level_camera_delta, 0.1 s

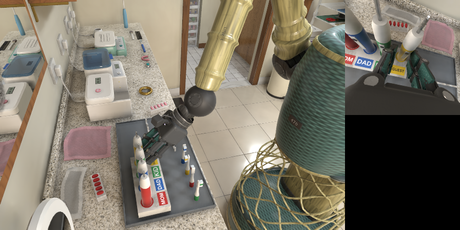R -75 541 481, -67 73 -15, -23 -1 97, 34. Camera 1428, 1 63 77, 100 -1 0

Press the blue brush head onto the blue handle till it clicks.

R500500500500500500500
